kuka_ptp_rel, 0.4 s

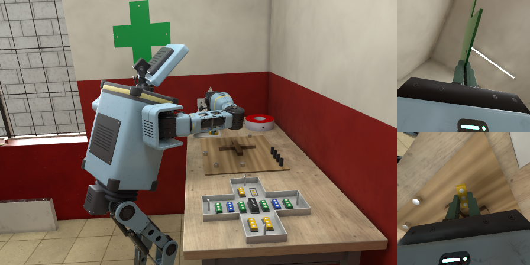R joints 109 21 -80 93 -94 99 -45, 503 -68 92, 0 0 -100, 90 43 0, 19. L joints 53 -10 25 137 -59 24 132, 345 343 477, 7 3 100, -87 -49 8, 4. Torso joints 439. Base. Camera -624 -1240 635, 62 72 -32, 75 -66 -5

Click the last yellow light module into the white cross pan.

R: PTP_REL {A1 0.30, A2 13.08, A3 1.14, A4 10.94, A5 2.45, A6 0.97, A7 7.10}
R: GRIP(0.0)
L: PTP_REL {A1 -0.33, A2 -0.40, A3 0.41, A4 -0.18, A5 0.37, A6 0.64, A7 -0.29}
L: GRIP(0.4)
SET_torso({t1 1.6})
